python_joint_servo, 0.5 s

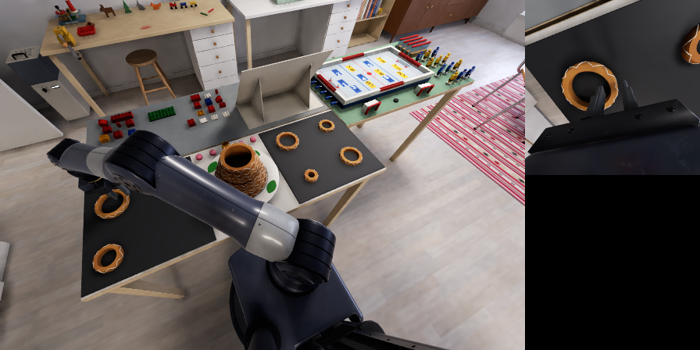R joints -45 70 36 0 75 45, 517 457 47, 0 -1 -100, 0 -100 1, 29. Torso joints 482. Base. Camera 5 127 694, 50 -22 -84, -40 -92 0
arm.servo_j([-0.786, 1.216, 0.630, -0.006, 1.301, 0.786])
arm.gripper.move(0.029)
torso.move(0.482)
base.move(0.000, 0.000, 0.000)

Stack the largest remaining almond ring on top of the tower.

arm.servo_j([-0.786, 1.226, 0.650, 0.003, 1.268, 0.783])
